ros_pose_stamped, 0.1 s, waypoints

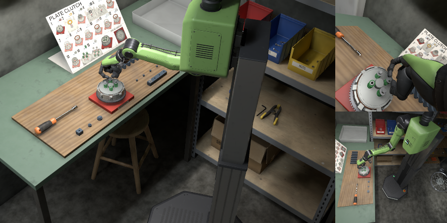R 489 -249 967, 0 0 -100, 96 -28 0, 0, tips 10 37 107, 26 54 108, 7 44 70, -10 42 62. Base. Camera -66 1304 2317, 13 -71 -69, -98 -21 4
pose: {position: {x: 0.4892, y: -0.2487, z: 0.9667}, orientation: {x: -0.800, y: -0.600, z: -0.002, w: 0.001}}
gripper: {position: 0.0000}
thumb: {thumb_x: 0.0096, thumb_y: 0.0373, thumb_z: 0.1066}
index: {index_x: 0.0263, index_y: 0.0538, index_z: 0.1085}
middle: {middle_x: 0.0069, middle_y: 0.0440, middle_z: 0.0705}
ring: {ring_x: -0.0102, ring_y: 0.0416, ring_z: 0.0621}
base: {forward: 0.0000, left: 0.0000, turn_left: 0.000}

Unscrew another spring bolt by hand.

pose: {position: {x: 0.4885, y: -0.2491, z: 0.9659}, orientation: {x: -0.798, y: -0.603, z: 0.003, w: 0.001}}
gripper: {position: 0.0029}
thumb: {thumb_x: 0.0138, thumb_y: 0.0330, thumb_z: 0.1066}
index: {index_x: 0.0230, index_y: 0.0590, index_z: 0.1084}
middle: {middle_x: 0.0068, middle_y: 0.0441, middle_z: 0.0698}
ring: {ring_x: -0.0102, ring_y: 0.0416, ring_z: 0.0618}
